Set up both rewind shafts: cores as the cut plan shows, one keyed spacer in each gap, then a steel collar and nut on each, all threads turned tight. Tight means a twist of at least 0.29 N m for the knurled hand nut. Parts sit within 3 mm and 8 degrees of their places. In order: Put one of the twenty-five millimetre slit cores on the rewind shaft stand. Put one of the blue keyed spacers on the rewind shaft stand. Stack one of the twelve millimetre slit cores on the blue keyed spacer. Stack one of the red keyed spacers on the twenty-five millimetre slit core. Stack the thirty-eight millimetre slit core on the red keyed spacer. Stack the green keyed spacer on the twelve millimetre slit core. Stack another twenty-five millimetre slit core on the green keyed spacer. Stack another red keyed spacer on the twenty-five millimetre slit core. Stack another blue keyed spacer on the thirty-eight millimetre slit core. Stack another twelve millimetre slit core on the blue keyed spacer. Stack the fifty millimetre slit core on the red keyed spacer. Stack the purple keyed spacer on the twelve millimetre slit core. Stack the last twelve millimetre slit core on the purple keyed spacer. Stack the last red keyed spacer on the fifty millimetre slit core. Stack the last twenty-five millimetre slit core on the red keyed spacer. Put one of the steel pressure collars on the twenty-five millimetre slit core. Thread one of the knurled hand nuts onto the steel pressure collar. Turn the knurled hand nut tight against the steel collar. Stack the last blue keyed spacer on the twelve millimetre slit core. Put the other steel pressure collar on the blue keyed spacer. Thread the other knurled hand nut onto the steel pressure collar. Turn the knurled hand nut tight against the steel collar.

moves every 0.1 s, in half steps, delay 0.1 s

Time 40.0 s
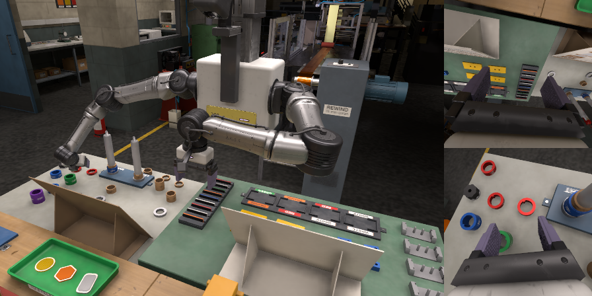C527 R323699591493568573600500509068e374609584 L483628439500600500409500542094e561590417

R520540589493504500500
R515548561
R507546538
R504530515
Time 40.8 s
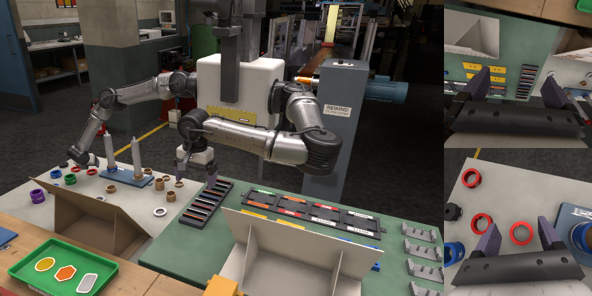C527 R326710609495571571600500507068e377612588 L483628439500600500409500542094e561590417

R501524506
R501532506500502500500
R499530504500502500500
R499524504
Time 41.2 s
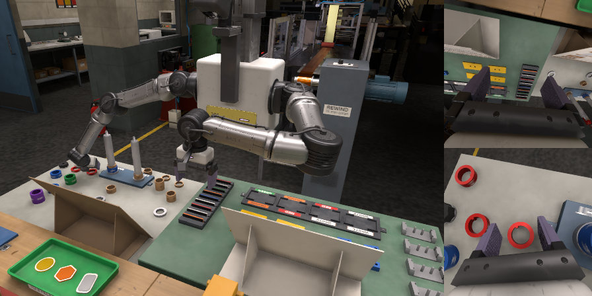C527 R326715610497571571600500505065e378617586 L483628439500600500409500542094e561590417

R502520504
hold
hold
hold
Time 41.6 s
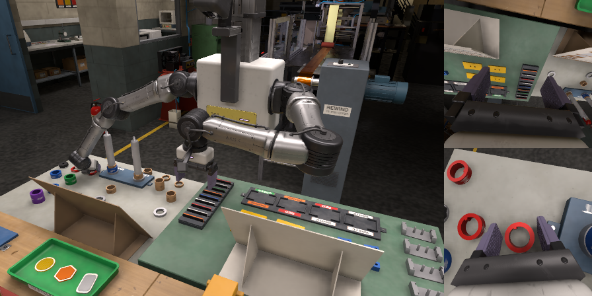C527 R326718610497571571600500505065e379622584 L483628439500600500409500542094e561590417

R497500500500500500477
hold
hold
hold
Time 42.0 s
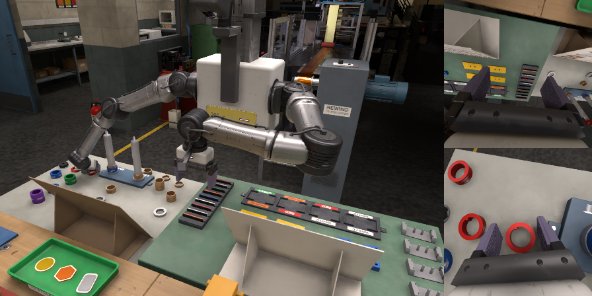C527 R326718610497571571600500505065e379622584 L483628439500600500409500542094e561590417

hold
hold
hold
hold
R500484500
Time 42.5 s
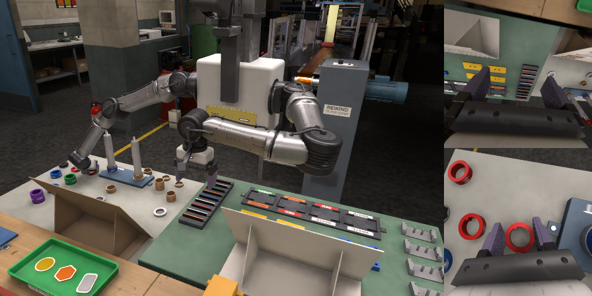C527 R326718610497571571600500505052e379622584 L483628439500600500409500542094e561590417

R500454500
R500420493499504502500
R504402478500508500500
R509398460498512499500
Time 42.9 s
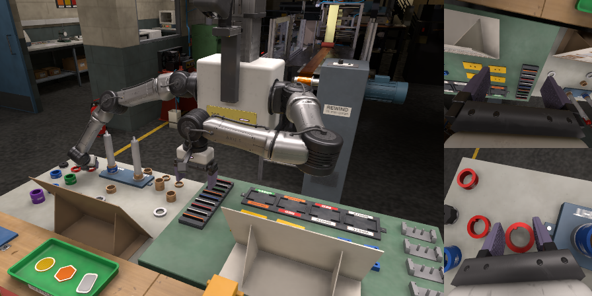C527 R326710610497571571600500504052e377613588 L483628439500600500409500542094e561590417

R516402445498514499500
R519404437500518500500
R521406434501520498500
R527408433501520498500
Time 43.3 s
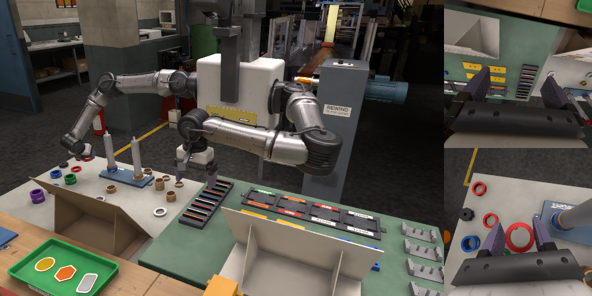C527 R329689600503571570600501495052e375595594 L483628439500600500409500542094e561590417

R534412433501522498500
R549418437500524500500
R562422439498526499500
R577428445500526497500
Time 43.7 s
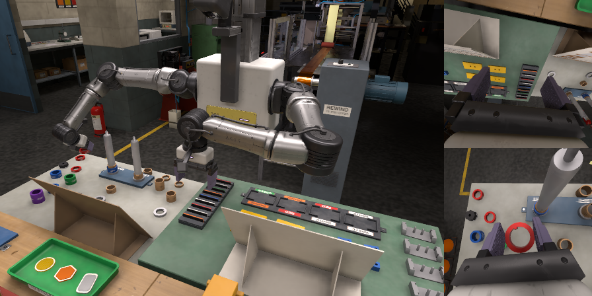C527 R336672586513571569598501480052e376586597 L483628439500600500409500542094e561590417

R587438452501528498500e512468524
R597446459501528498500
R603452464501528498500
R609458476500528497500
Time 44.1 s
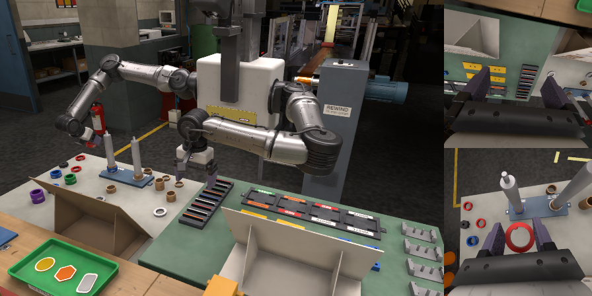C527 R353658576526571566593501463052e378578602 L483628439500600500409500542094e561590417

R612462485498528499500
R612468502498526499500
R610474523501524498500
R604484544501522498500
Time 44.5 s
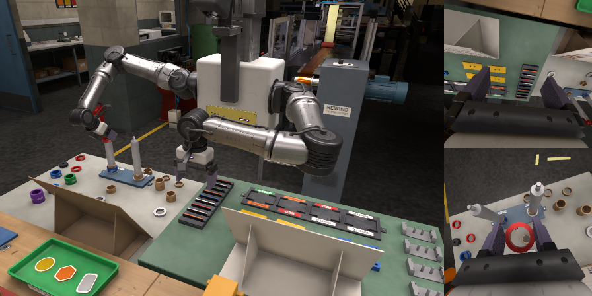C527 R375651574537571560585500447052e383569607 L483628439500600500409500542094e561590417

R595494559501518498500e543446539
R577506561498514499500
R556516548498510499500
R535516530
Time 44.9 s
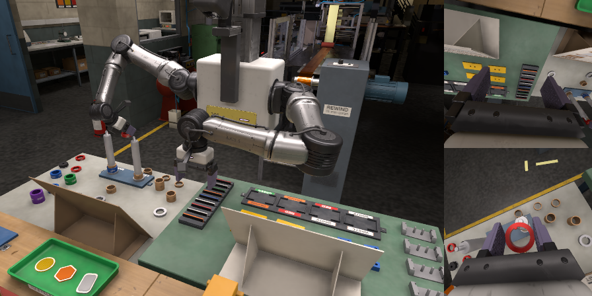C527 R394649584544571555578500437052e391558614 L483628439500600500409500542094e561590417

R516510512
hold
hold
hold
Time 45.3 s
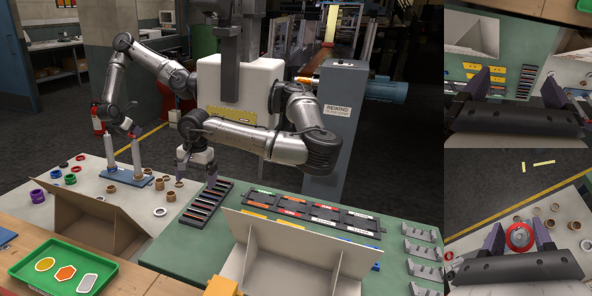C527 R399651588546571554576500435052e392557615 L483628439500600500409500542094e561590417

R498514503
R496526505
R498534503
R498530499
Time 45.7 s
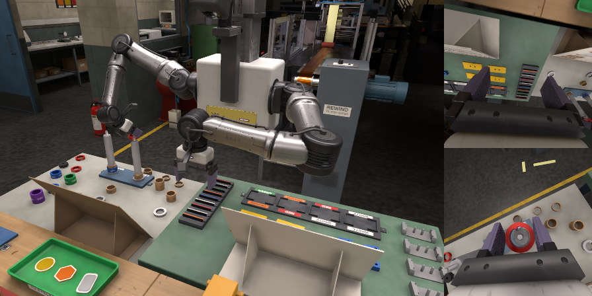C527 R399655589546571554576500435052e391558614 L483628439500600500409500542094e561590417

R498526499
R500520500500498500500
R500516500
R500514500
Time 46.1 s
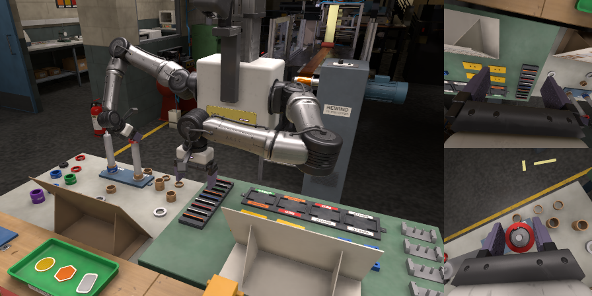C527 R399660589545571554577500436052e388562612 L483628439500600500409500542094e561590417

R500516500
R500518500500500500508
hold
R500504500503500500500
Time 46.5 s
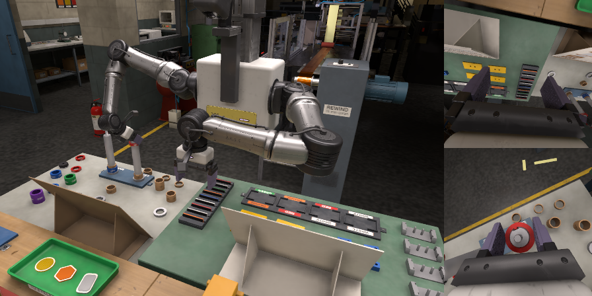C527 R398663589546571554577500436052e386564611 L483628439500600500409500542094e561590417

R500498500510500493500
R498496499518500486500
R500496497521500481500
R498496499523500479500
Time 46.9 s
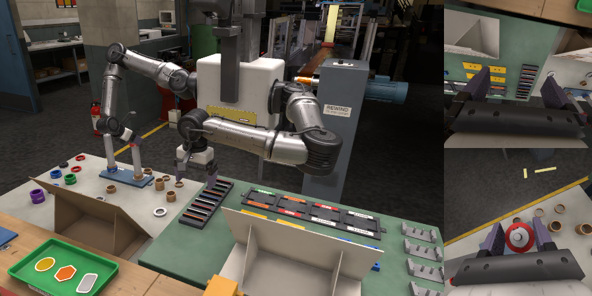C527 R398663589550563560577500436052e384567609 L483628439500600500409500542094e561590417

R497496498524500480500
R497496498524500480500
R497498498524500480500
R498498499520500483500
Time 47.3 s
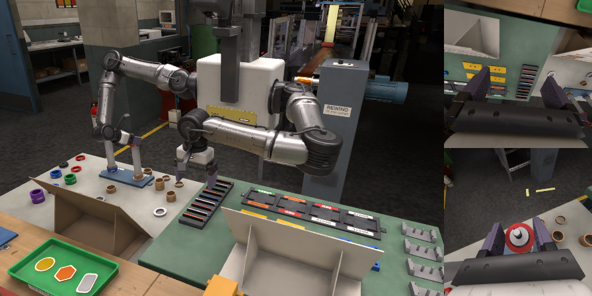C527 R398662588558544569577500436052e380575604 L483628439500600500409500542094e561590417

R500500500505500496500
R502504501490500510490
R502518501487500511500
R500536500
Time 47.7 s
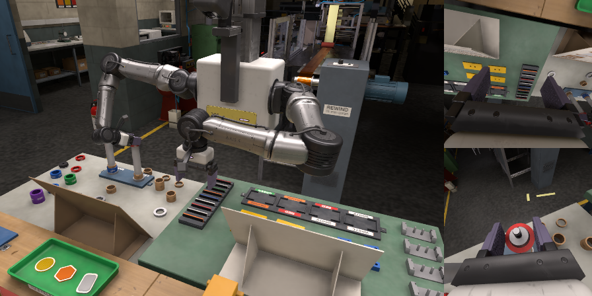C527 R398663588558543570577500436052e379577603 L483628439500600500409500542094e561590417

R500556500
R500570500
R500576500
R500576500
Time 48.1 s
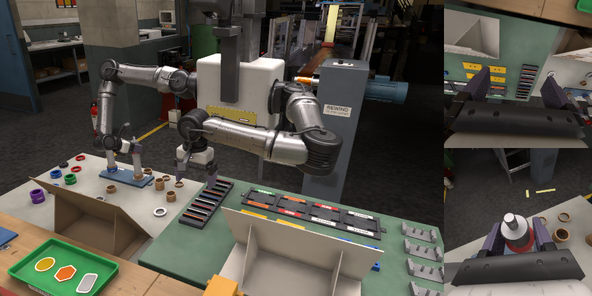C527 R398675588558543569577500436051e377584600 L483628439500600500409500542094e561590417

R500574500
R500574500
R500576500
R500574500
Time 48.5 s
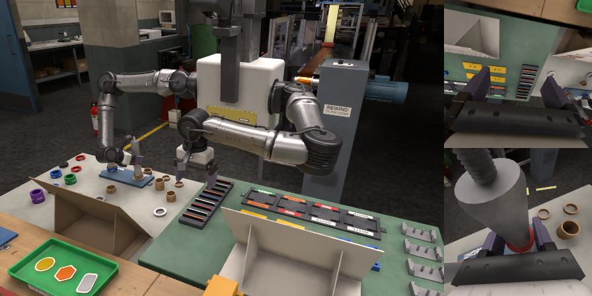C527 R398690588558543569577500436051e375596595 L483628439500600500409500542094e561590417

R500562500
R500548500
R500532500
R500518500500500500521
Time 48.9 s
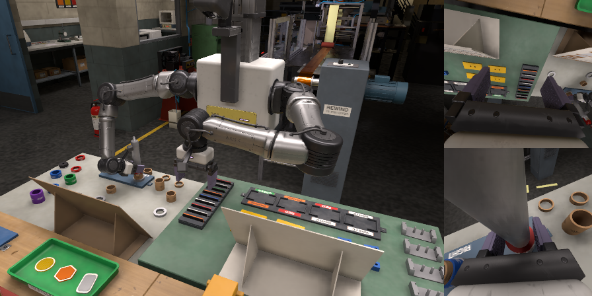C527 R398702588558544569577500436051e376607590 L483628439500600500409500542094e561590417

hold
R498502499
hold
hold
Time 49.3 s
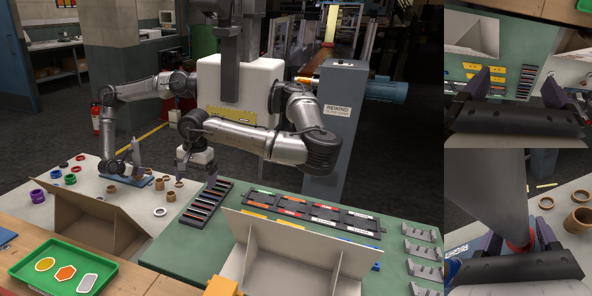C527 R398704588558543569577500436066e376609589 L483628439500600500409500542094e561590417

R500500500
hold
hold
R483484480
R464468454
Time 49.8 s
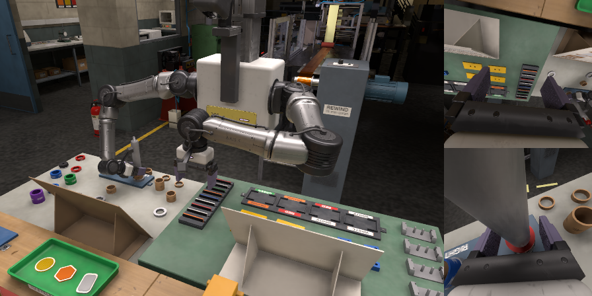C527 R398703588558543569577500436072e376609589 L483628439500600500409500542094e561590417

R452456430499502502500
R463454421500506500500e491488481
R514466423500514500500
R568484431500522500488
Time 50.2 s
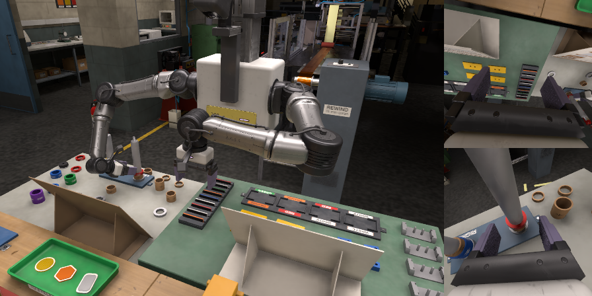C527 R390695574560544567575500434072e375606587 L483628439500600500409500542094e561590417

R602498441501526498500
R610502444501528498500
R608502443500526500500
R607502445500526500500
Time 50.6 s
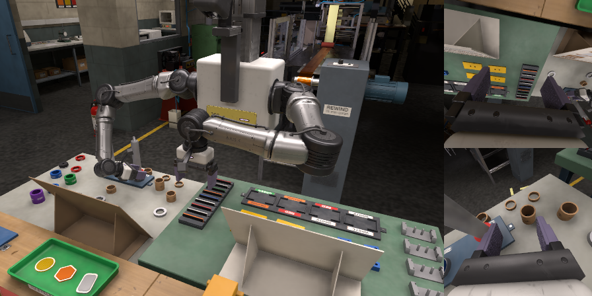C527 R410694562570544556562500422061e374608585 L483628439500600500409500542094e561590417

R609502446500524500500
R608504447498522499500
R603518451498520499500e506538475
R593534461500518500500
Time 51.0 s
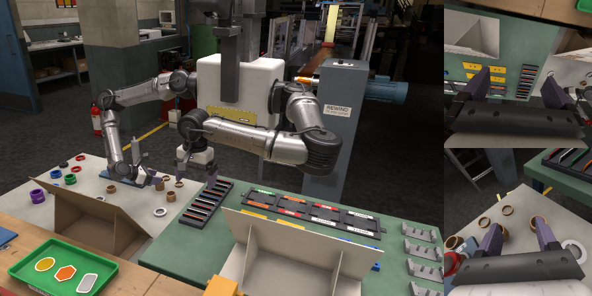C527 R431694551578544544549500413060e375613583 L483628439500600500409500542094e561590417

R565546478500512500500
R539548494
R516534502
hold
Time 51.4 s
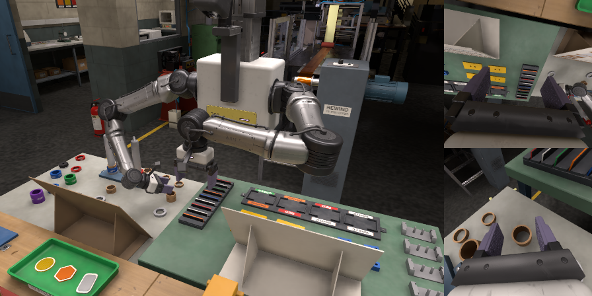C527 R443703547581544539543500410060e378623578 L483628439500600500409500542094e561590417

hold
hold
hold
R502514501500500500497
R505530504
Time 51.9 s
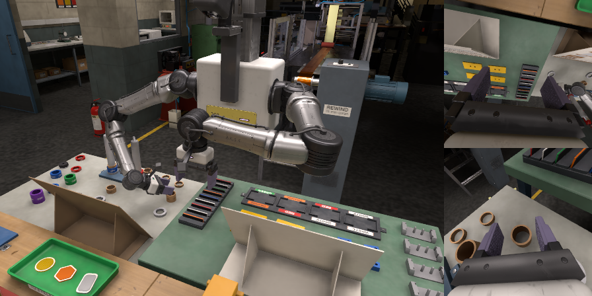C527 R444704547581544539543500410060e378624577 L483628439500600500409500542094e561590417

R509538504
R510538503
R508532503
R506522502
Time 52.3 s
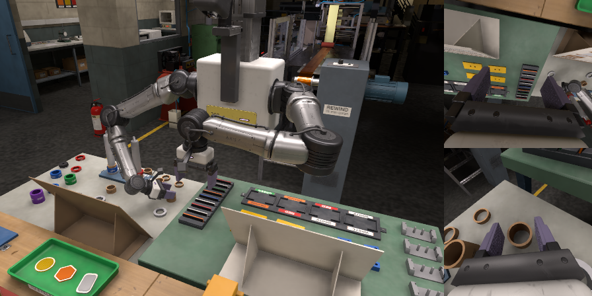C527 R445712548581544539543500410057e380629576 L483628439500600500409500542094e561590417

R502512501
hold
hold
R500500500500500500477
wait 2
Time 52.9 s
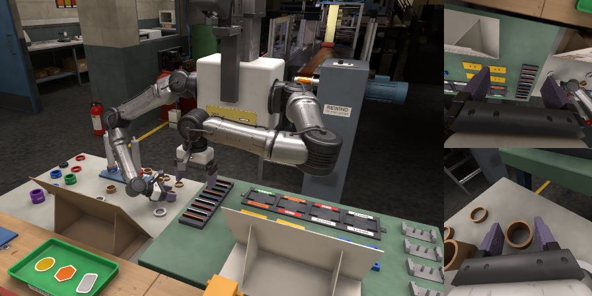C527 R446714548581544539543500410057e381631575 L483628439500600500409500542094e561590417

hold
hold
hold
R500494500
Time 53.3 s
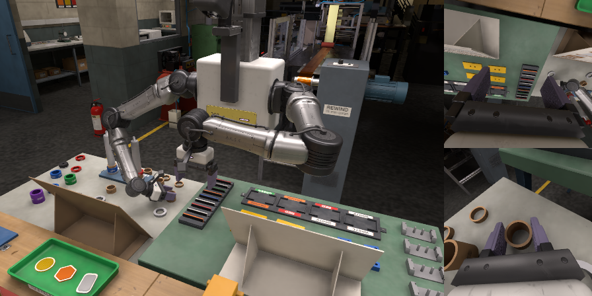C527 R446714548581544539543500410045e381631575 L483628439500600500409500542094e561590417

R500470500
R497442500
R490416507500502500500
R481404516500504500500
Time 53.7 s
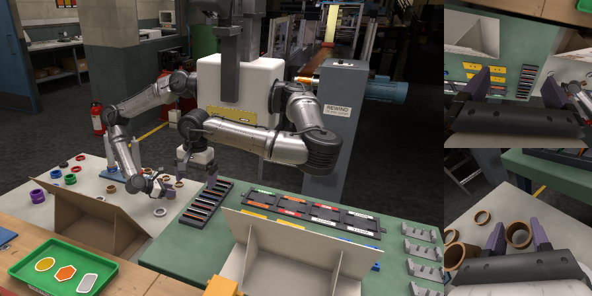C527 R446708548581544539543500410045e380627577 L483628439500600500409500542094e561590417

R471402526500506500500
R462404532501506498500
R457406535501506498500
R454406536501506498500
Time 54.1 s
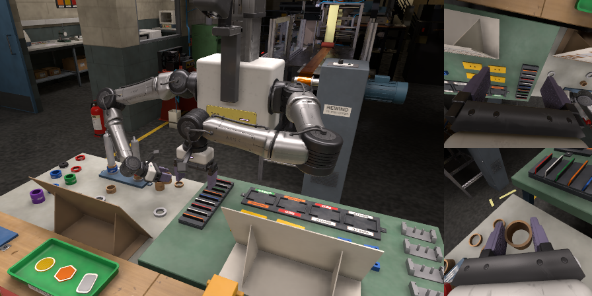C527 R440689553582545536540500408045e375610586 L483628439500600500409500542094e561590417

R452408539501508498500
R451412541500508497500
R448416544498508499500
R444420546500508500500e530402551
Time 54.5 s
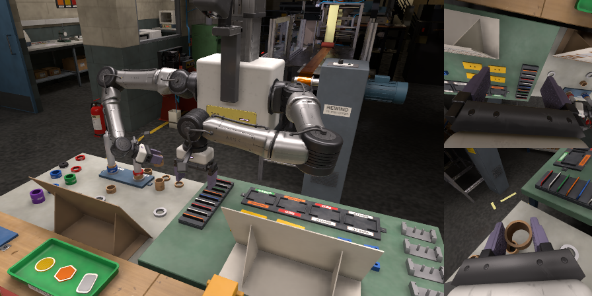C527 R431670560584544532535500406045e376588597 L483628439500600500409500542094e561590417

R441424551501508498500e537408554
R437428553501508498500
R432434557501508498500
R429442557500508500500
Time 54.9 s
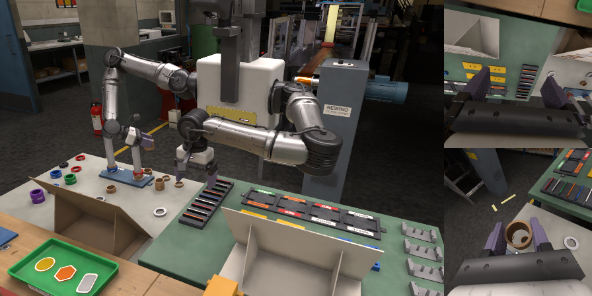C527 R419654570586544527530500405045e383569607 L483628439500600500409500542094e561590417

R426458560500508500500
R429474560501506498500
R443498548501504498500
R461514533500502500500
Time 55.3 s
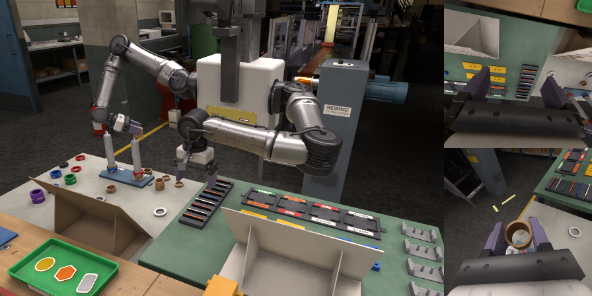C527 R404645582587544522524500403045e389558612 L483628439500600500409500542094e561590417

R481518516
R494508505
hold
hold
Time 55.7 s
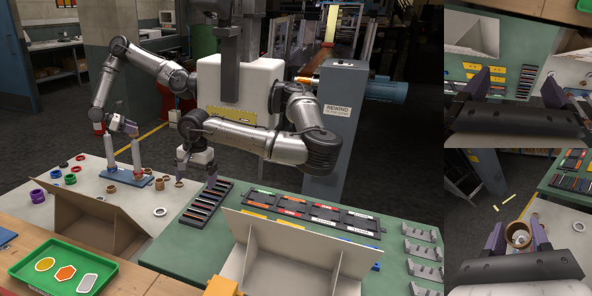C527 R399647586587544521523500403045e388559612 L483628439500600500409500542094e561590417

R497514500
R496528502
R497534500
R500530500
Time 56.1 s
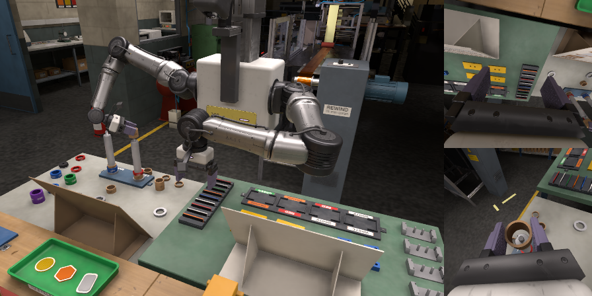C527 R398650586587544521523500403045e387561611 L483628439500600500409500542094e561590417

R500526500
R500520500
R500516500
R500516500
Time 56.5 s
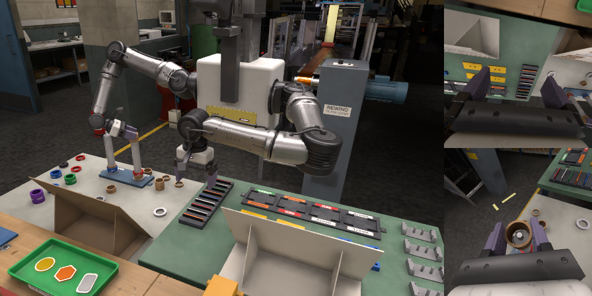C527 R398655586587544521523500403045e385565609 L483628439500600500409500542094e561590417

R499528502
R499540502
R500564500
R500584500
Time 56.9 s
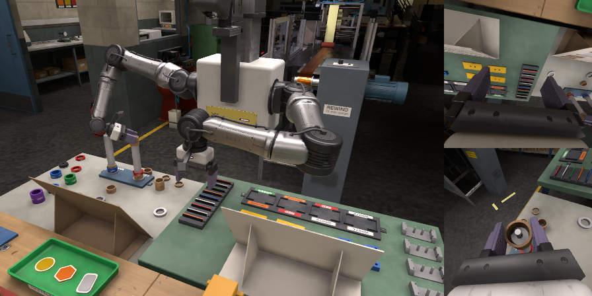C527 R398661586588544521523500403045e383569607 L483628439500600500409500542094e561590417

R498598499
R498598499
R499598502
R499594502
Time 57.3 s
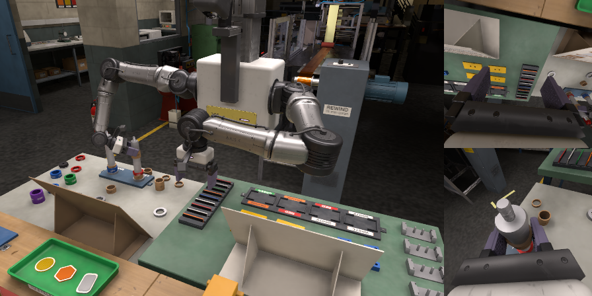C527 R398679586588543521523500403045e378584601 L483628439500600500409500542094e561590417

R499576502
R500554500
R500532500
R500520500500500500519
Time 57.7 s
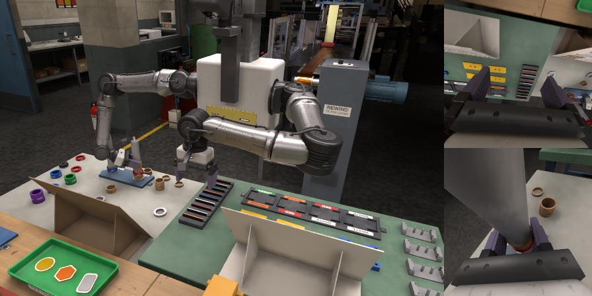C527 R398695586588544521523500403045e376597595 L483628439500600500409500542094e561590417

hold
hold
hold
hold
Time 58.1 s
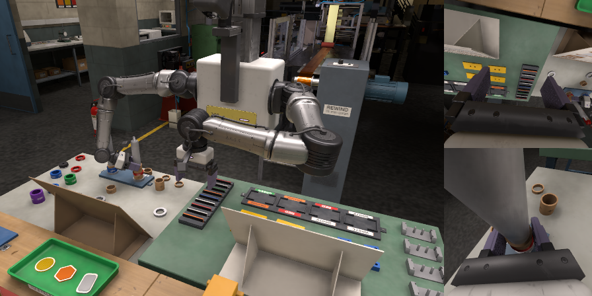C527 R398698586588544521523500403051e376600594 L483628439500600500409500542094e561590417

hold
hold
hold
R472486494
R445470487
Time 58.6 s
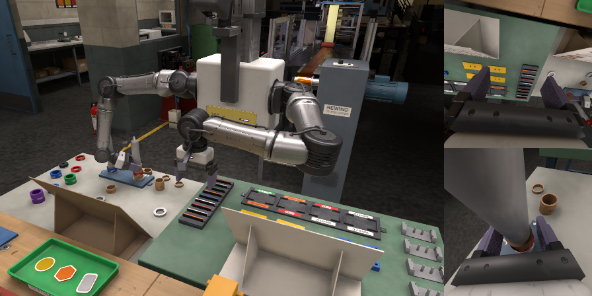C527 R398698586587544521523500403064e376600594 L483628439500600500409500542094e561590417

R421454482
R420442481500500503500
R439422485500500507500
R463406493497500510500
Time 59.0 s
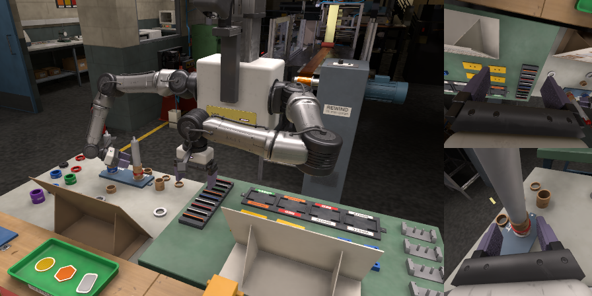C527 R385689583587544521523500403064e376596595 L483628439500600500409500542094e561590417

R482396497497500515500
R493392500496500519500e535402560
R498392499495500524500
R498394499494500525500
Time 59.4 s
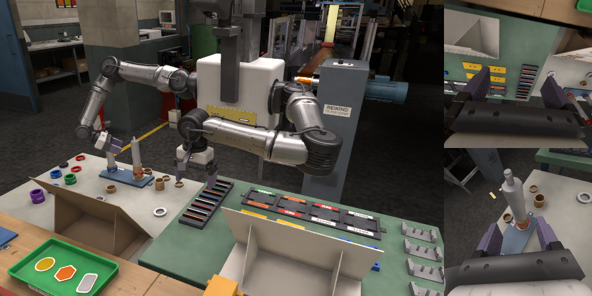C527 R379669582582554520524500403064e379578604 L483628439500600500409500542094e561590417

R497396500494500525500
R496400499494502525500
R498420499494502522500
R498444499494500518500
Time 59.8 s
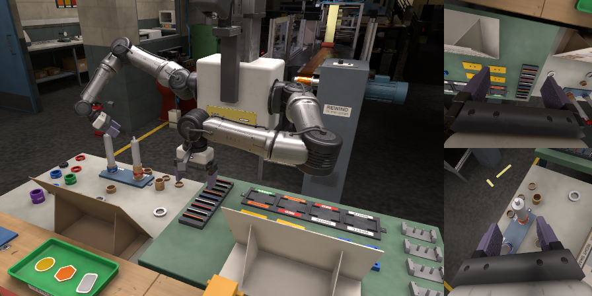C527 R379647582570569517523501403064e391560615 L483628439500600500409500542094e561590417

R498472499497500510500
hold
hold
hold
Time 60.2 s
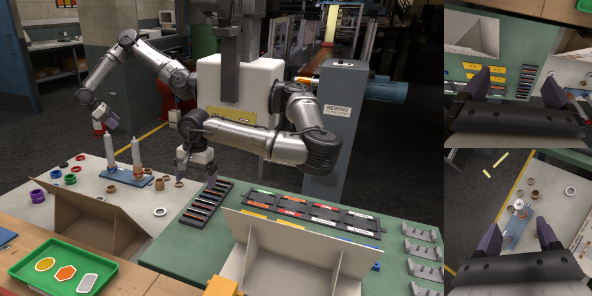C527 R379640582564576515523500403064e396554618 L483628439500600500409500542094e561590417

hold
R496502505500496503500
R492506511501492506500
R487510518503484510500
R480514525503478512500
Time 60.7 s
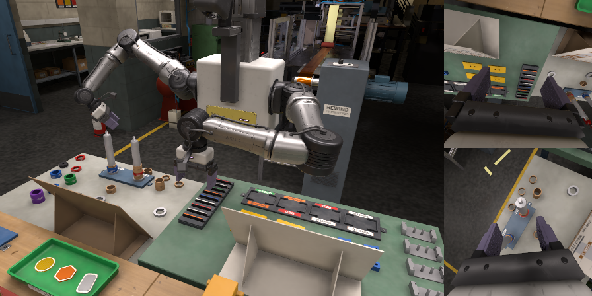C527 R378640583561577518527501404064e396554618 L483628439500600500409500542094e561590417

R472514532505472516500
R463514540507466520500
R455514544509458521500
R449512547511450523500e497486488
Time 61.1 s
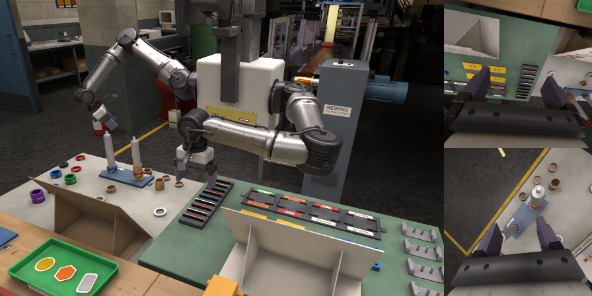C527 R371643590546583533546510412064e396553617 L483628439500600500409500542094e561590417

R439508547512442521500e496482485
R431500547515436521500
R425494542517432520500
R421488534519426519500
